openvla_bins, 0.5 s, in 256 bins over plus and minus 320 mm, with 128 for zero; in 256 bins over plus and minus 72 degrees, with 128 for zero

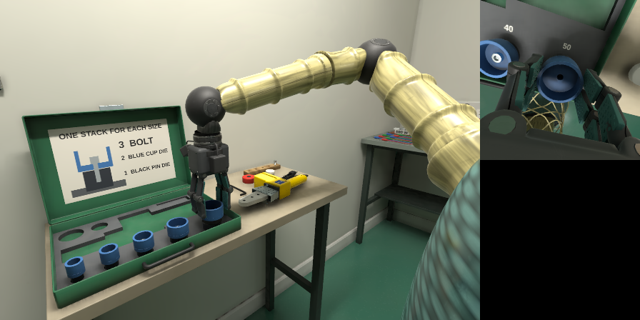R -70 107 604, 2 96 28, 79 -19 58, 56. Base. Camera 1142, -2 -96 -28

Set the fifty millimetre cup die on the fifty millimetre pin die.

128 132 129 128 128 128 105 128 128 128
